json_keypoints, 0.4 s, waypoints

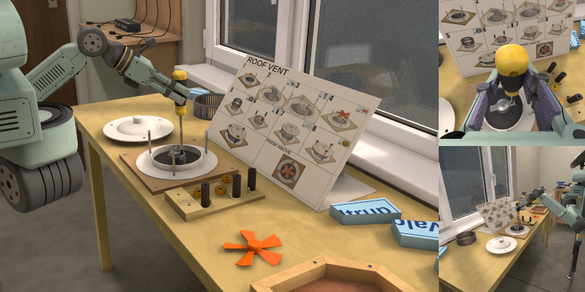R 623 275 228, 80 -22 -56, -27 -96 -1, 37. Base. Camera 135 -740 568, 47 78 -40, 86 -51 1
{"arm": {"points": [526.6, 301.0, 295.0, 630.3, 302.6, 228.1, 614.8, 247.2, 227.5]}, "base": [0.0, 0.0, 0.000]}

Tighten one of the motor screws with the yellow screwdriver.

{"arm": {"points": [555.3, 294.2, 319.8, 631.4, 299.2, 223.6, 617.4, 249.7, 223.7]}, "base": [-0.1, 0.1, 0.000]}
